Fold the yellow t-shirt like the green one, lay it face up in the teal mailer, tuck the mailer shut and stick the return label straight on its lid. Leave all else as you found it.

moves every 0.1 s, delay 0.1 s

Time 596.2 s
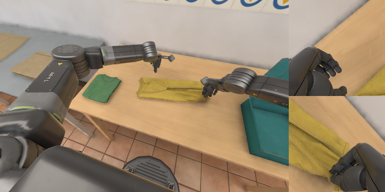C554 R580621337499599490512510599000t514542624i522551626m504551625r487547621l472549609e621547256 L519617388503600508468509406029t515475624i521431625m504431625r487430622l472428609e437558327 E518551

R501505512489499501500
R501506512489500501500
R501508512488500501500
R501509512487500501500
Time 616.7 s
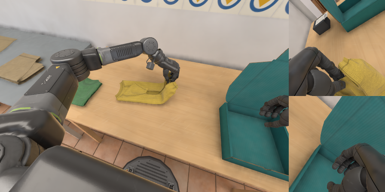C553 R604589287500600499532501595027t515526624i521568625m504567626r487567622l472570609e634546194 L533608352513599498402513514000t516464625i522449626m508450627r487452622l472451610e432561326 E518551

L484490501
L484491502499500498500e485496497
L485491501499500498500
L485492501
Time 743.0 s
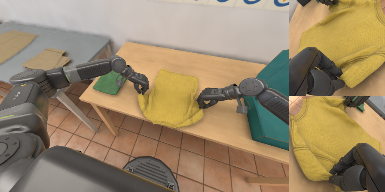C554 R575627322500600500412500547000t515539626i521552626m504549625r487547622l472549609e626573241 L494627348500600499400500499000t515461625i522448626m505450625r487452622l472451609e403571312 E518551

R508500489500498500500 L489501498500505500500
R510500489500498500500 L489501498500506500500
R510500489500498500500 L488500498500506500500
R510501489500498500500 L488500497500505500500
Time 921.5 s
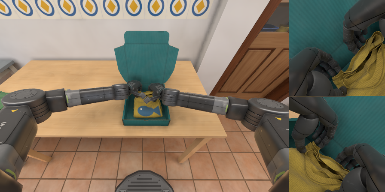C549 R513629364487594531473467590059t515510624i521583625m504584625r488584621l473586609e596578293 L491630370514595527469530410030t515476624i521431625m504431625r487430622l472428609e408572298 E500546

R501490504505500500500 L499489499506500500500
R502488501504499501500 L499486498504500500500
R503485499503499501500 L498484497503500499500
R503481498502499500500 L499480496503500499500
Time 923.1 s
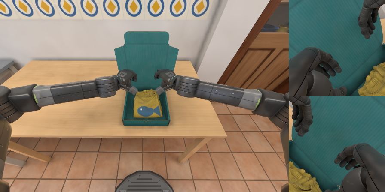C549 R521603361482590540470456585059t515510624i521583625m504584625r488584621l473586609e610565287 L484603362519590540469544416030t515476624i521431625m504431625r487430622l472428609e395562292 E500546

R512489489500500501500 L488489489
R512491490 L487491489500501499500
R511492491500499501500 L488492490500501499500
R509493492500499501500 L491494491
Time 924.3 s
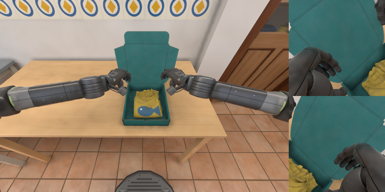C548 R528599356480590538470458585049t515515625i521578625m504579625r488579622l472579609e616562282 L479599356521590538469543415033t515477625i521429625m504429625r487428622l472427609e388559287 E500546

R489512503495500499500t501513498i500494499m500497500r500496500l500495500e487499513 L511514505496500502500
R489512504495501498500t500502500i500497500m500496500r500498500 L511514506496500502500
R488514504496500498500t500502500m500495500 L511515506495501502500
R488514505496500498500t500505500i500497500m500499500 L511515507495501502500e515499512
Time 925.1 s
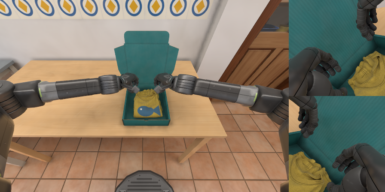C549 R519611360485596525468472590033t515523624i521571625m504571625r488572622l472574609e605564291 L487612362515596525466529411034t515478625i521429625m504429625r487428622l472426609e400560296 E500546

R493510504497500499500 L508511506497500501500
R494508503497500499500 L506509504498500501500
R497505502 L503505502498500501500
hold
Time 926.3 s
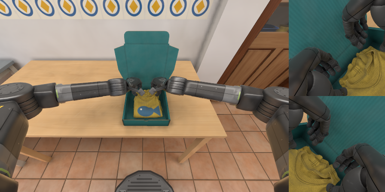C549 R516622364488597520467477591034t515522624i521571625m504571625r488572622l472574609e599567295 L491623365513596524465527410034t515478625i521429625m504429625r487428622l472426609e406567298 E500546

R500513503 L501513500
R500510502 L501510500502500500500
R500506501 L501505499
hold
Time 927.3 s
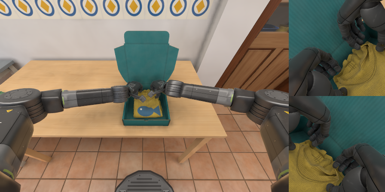C549 R516628365489598519467478592030t515524624i521569625m504569625r488569622l472571609e597570295 L492629365513595528465530411034t515478625i521429625m504429625r487428622l472426609e407570298 E500546

Rt500504500i500495500m500495500r500495500l500495500
Rt500504500i500495500m500495500r500495500l500495500
Rt500504500i500495500m500495500r500495500l500495500
Rt500504500i500495500m500495500r500495500l500495500
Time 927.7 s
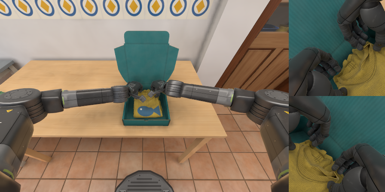C549 R516628365489598519467478592019t515529624i521562625m504563625r488563622l472564609e597570295 L492629365512595528465530411034t515478625i521429625m504429625r487428622l472426609e407570298 E500546

Rt500504500i500495500m500495500r500495500l500495500
Rt499504500i500495500m500495500r500495500l500495500
Rt499504500i500494500m500495500r500495500l500495500
Rt500504500i500494500m500495500r500495500l500495500
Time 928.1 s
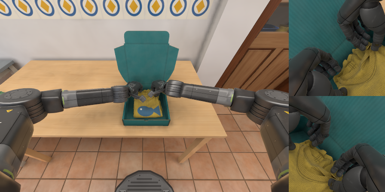C549 R516628365489598519467478592008t515534624i521556626m504556625r488557622l472558609e597570295 L492628365512595528465530411034t515478625i521429625m504429625r487428622l472426609e407570298 E500546

Rt500504500i500494499m500495500r500495500l501495500
Rt500505500i500494499m500495500r500495500l501495500
Rt500506500i500494499m500494500r500495500l500495500
Rt500507499r500496500
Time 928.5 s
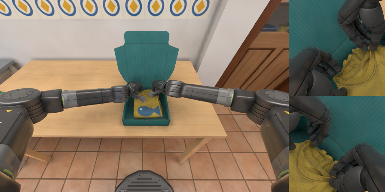C549 R516628365489598519467478592001t515536625i521552626m504552626r488550622l472551609e597570295 L492628365512595528465530411034t515478625i521429625m504429625r487428622l472426609e407570298 E500546

Rt501512497i500493498m500496498
Rt502524491i499487495m501492496
Rt504535484i497480491m501489494
Rt504537483i496480491m501488494
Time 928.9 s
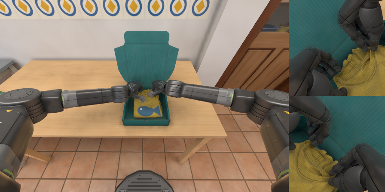C549 R516628365489598519467478592000t515536626i523550626m504551627r488547622l472549609e597570295 L492628365512595528465530411034t515478625i521429625m504429625r487428622l472426609e407570298 E500546

Rm502487493
hold
Rt504537483
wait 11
R500498501502501500500 L500500500502500500500
R500496503504501500500 L500500501503500500500
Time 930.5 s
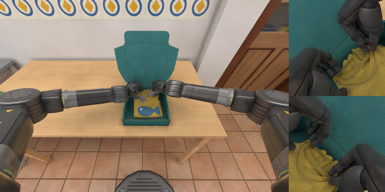C549 R516628365490598520467478592000t515537626i523551626m501551627r488547622l472549609e597570295 L492628365512595528465530411034t515478625i521429625m504429625r487428622l472426609e407571298 E500546

R499496504505501500500 L499501501504499500500
R500496505506501500500 L499500502505499500500
R500497506507501500500 L500501502505499500500
R500498507508501500500 L500500503506499499500
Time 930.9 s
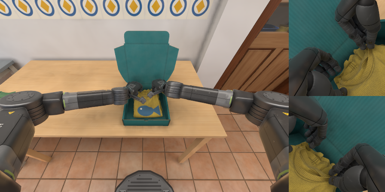C549 R516627368490596527468471590000t515537626i523551626m501551627r488547622l472549609e597572294 L491629366512593534466536413034t515478625i521429625m504429625r487428622l472426609e407573297 E500546

R500499507508501500500 L500500503506499499500
R501501507508501500500 L499500503506499500500
R501502507508501500500 L500499504505499500500
R500502507507501500500 L500499503505500500500
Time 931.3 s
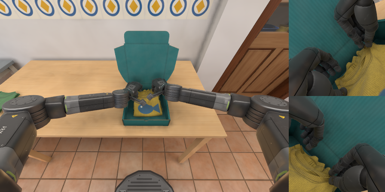C549 R517627371490592538469461587000t515537626i523551626m501551627r488547622l472549609e597577293 L491629368512590541468543416034t515478625i521429625m504429625r487428622l472426609e407577296 E500546

R500502506506500501500 L500499503505500500500
R500503504505500500500 L499498503504499499500
R501502502503500500500
L500499500
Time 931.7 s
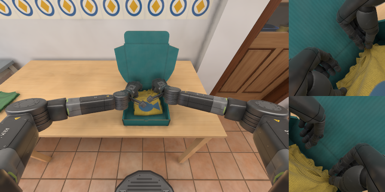C549 R517628374491589545470455584000t515537626i523551626m501551627r488547622l472549609e596580292 L491629370513588546469548418034t515478625i521429625m504429625r487428622l472426609e407579295 E500546

hold
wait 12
R499499499t504536483i496480491
R499500499501500500500t502525489i497490496m503494495r500505500l499505501
Rt501506496i499503499m502504498r500512500l499512501
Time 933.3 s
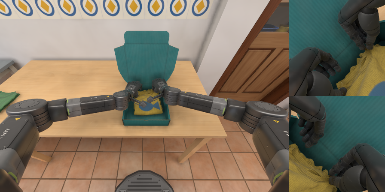C549 R517628374490589545470454584000t515537626i522551626m501551627r488547622l472549609e596580292 L491629370513588547469548418034t515478625i521429625m504429625r487428622l472426609e408579295 E500546

R500500498t500494499i500511501m501511500r500515500l500515500
R500499498501500500500t500492500i500513500m501512500l501511500
Rt500491500i500511499m501509499r500506500l501506499
R500500499t500496500i500503499m501503499
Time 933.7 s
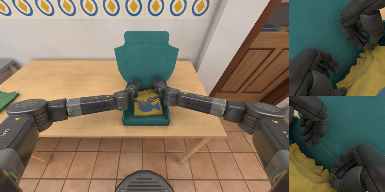C549 R517629374490588546470453583016t515532624i521563626m504562626r488562622l472564610e596581292 L491629370513588547469548418034t515478625i521429625m504429625r487428622l472426609e408579295 E500546

R500500499501500500500t500499500
Rm500499500e500498501
hold
hold
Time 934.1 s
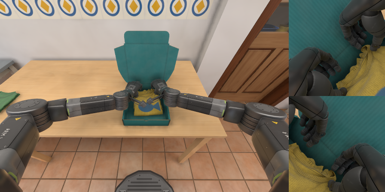C549 R517629374490588547470452583019t515530624i521564625m504564625r488564622l472566609e596581292 L491629370513588547469548418034t515478625i521429625m504429625r487428622l472426609e408579295 E500546

hold
R500491498 L500492499
R500482497 L500485499e498489503
R500475496500500501500 L499480499e497485504
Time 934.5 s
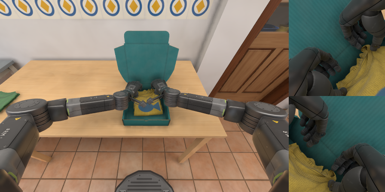C549 R517627374490588547470452583019t515530624i521564625m504563625r488564622l472566609e597579292 L491627370513588547469548418034t515478625i521429625m504429625r487428622l472426609e407577295 E500546

R501473495 L499479498
R501471494 L499477498
R500468492500501500500 L497475497500501498500
R499467489e506482502 L493475493500501496500
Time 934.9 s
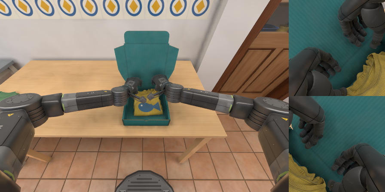C549 R517618372489588547470452583019t515530624i521564625m504563625r488564622l472566609e599575292 L491620370513588547469548418034t515478625i521429625m504429625r487428622l472426609e406573296 E500546

R499465487499501501500e506480502 L489474490500500495500
R499464486499501501500e506481501 L486474487500500494500
R499463486500502501500e505482501 L484475486499501494500
R499462487500502500500 L482476487499501493500
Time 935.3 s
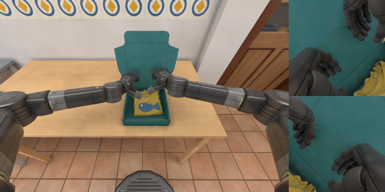C549 R517602367489588546472453584019t515530624i521564625m504563625r488564622l472566609e602566293 L487609366520586546472550418034t515478625i521429625m504429625r487428622l472426609e396568292 E500546

R499461488499502500500 L481478488498501493500
R499461490498503501500 L480479490497501492500
R499461491498503501500 L479479492496501491500
R498462491498503500500e498476504 L478481492496501491500
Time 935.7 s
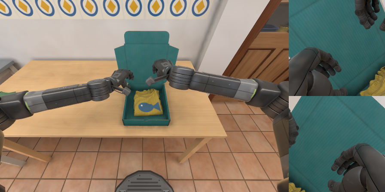C549 R516586363490588546476453585019t515530624i521564625m504563625r488564622l472566609e602558294 L479600361530585543476550417034t515478625i521429625m504429625r487428622l472426609e386564284 E500546

R498463491498503500500 L477483493496501492500
R499464492498503500500 L477484494496502492500
R500467493498503500500 L477485494496502492500e483485480
R500469495499503500500 L478488495496501493500
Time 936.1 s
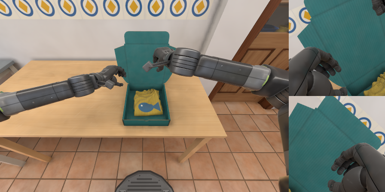C549 R516571359492590544480456587019t515530624i521564625m504563625r488564622l472566609e601549296 L470593359541583537480548415034t515478625i521429625m504429625r487428622l472426609e378559276 E500546

R499471495499502501500 L479489496497501493500
R499475496499502501500 L481491497497501494500
R500479496 L484492497498500496500
R500487497 L491495498499500498500
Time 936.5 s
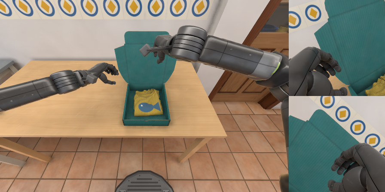C548 R515561358493590542483457589019t515530624i521564625m504563625r488564622l472566609e599544297 L461589357549581533484546413034t515478625i521429625m504429625r487428622l472426609e374555269 E500546

hold
hold
hold
R501499499
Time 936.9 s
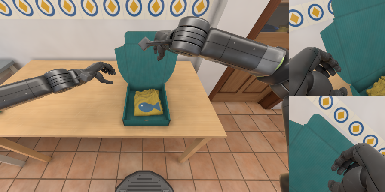C549 R515559358493590542483457589019t515530624i521564625m504563625r488564622l472566609e599543297 L460589357550580532484545412034t515478625i521429625m504429625r487428622l472426609e373555268 E500546

Re501496499
hold
L502499498
hold
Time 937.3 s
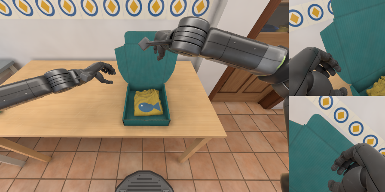C548 R515559358493590542483457589019t515530624i521564625m504563625r488564622l472566609e599542297 L460588357550580532484545412034t515478625i521429625m504429625r487428622l472426609e373555268 E500546

hold
hold
L506501496499500502500
L512503493497499504500
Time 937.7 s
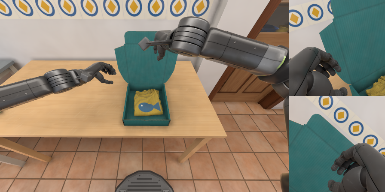C549 R515559358493590542483457589019t515530624i521564625m504563625r488564622l472566609e599542297 L460589357550580532484545412034t515478625i521429625m504429625r487428622l472426609e374555269 E500546

L516504491496499505500
L518505490496499505500
L519508489495498506500
L520509489494498507500
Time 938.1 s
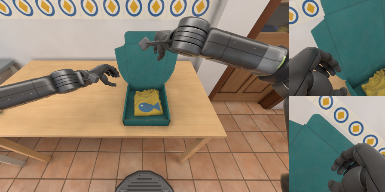C549 R515559358493590542483457589019t515530624i521564625m504563625r488564622l472566609e599542297 L466591353544585528483539409034t515478625i521429625m504429625r487428622l472426609e377555274 E500546

L521510489494498508500e515495521
L522511489494498508500e518495523
L522513489494498508500e519497523
L522514489493498508500
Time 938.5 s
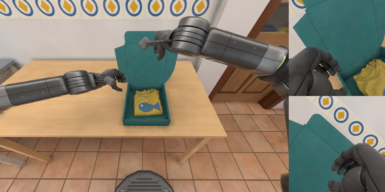C549 R515558358493590542483457589019t515530624i521564625m504563625r488564622l472566609e599542297 L475596349533592522482529406034t515478625i521429625m504429625r487428622l472426609e383553282 E500546

L522515489493498509500
L522516490493498509500
L523518490493498508500
L524519491493499507500
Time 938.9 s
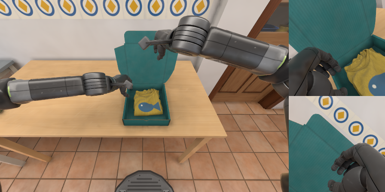C549 R515558357493590542483457589019t515530624i521564625m504563625r488564622l472566609e599542297 L483604344521597513482517403034t515478625i521429625m504429625r487428622l472426609e394553292 E500546

L523520491492500507500
L522521491492500507500e530501519
L519522492492500506500e529502516
L515522494493500505500
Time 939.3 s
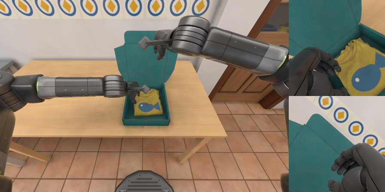C549 R515558357493590542483457589019t515530624i521564625m504563625r488564622l472566609e598542296 L492613340511599502481504402034t515478625i521429625m504429625r487428622l472426609e406554300 E500546

L510523496495500504500
L505523498497500503500
L502522499
L501522499
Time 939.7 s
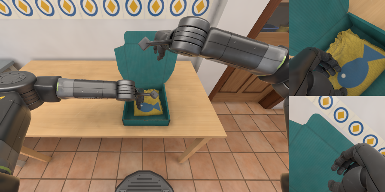C549 R515559357493590542483457589019t515530624i521564625m504563625r488564622l472566609e598542296 L495623339505600495482496402034t515478625i521429625m504429625r487428622l472426609e411559302 E500546

L501521498500500500500
L501520498e504509500
L500518499
L500515500
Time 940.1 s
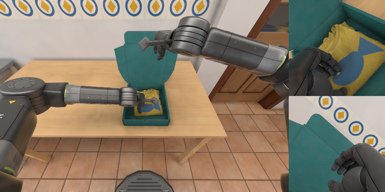C549 R515559358493590542483457589019t515530624i521564625m504563625r488564622l472566609e599542296 L496632339505600494482495402034t515478625i521429625m504429625r487428622l472426609e413564302 E500546

L499509499
hold
L499502499i500498501m500498502
hold
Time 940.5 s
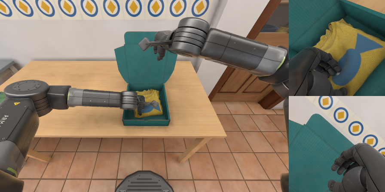C548 R515559358493590542483457589019t515530624i521564625m504563625r488564622l472566609e598542297 L496635339505600495482496402033t515478624i521430625m504430625r487429621l472426609e413565302 E500546

Lr500500499
hold
Li500497501r500499500
Li500497500m500497502
hold
Lm500496502
L499498498
L499490498
L498481499t500501500
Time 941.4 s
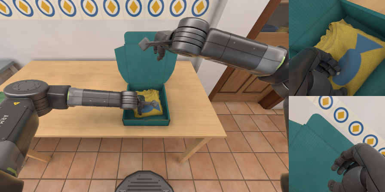C548 R515559358493590542483457589019t515530624i521564625m504563625r488564622l472566609e598542297 L496633339505600495482496402035t515478624i521428625m504428626r487428621l472426609e413565302 E500546

L498474499
L500470499i500501500m500500499e498481502
L502469499m500502499
L504473499m500502499
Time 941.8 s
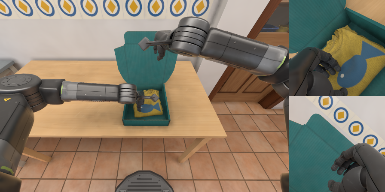C549 R515558357493590542483457589019t515530624i521564625m504563625r488564622l472566609e599542296 L496622339505600495482496402036t515478624i521428625m504427626r487428622l472426609e412558303 E500546

L505477499t500499500i500501500
L504484499
hold
L500498499
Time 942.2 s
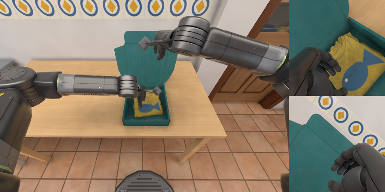C549 R515558357493590542483457589019t515530624i521564625m504563625r488564622l472566609e598542296 L497616339505600495482496402034t515477624i521429625m504428626r487428622l472426609e412554303 E500546

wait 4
L499500500
L498500500
hold
hold
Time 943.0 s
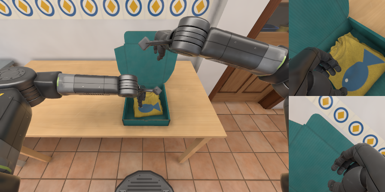C549 R515559357493590542483457589019t515530624i521564625m504563625r488564622l472566609e598542296 L497616339505600495482496402034t515477624i521429625m504428626r487428622l472426609e412554303 E500546

hold
R500494499499501500500t500497500i500504500m500504500r500504500l500504500 L505498500500499500500t500503500i500497500m500497500r500497500l500497500
R499488500498501500500t500494500i500506500m500506500r500506500l500506500 L509497502500498500500t500509500i500491500m500492500r500492500l500491500
R499484500498502500500t500495500 L512497504501497500500t500514500i500486500m500487500r500487500l500486500
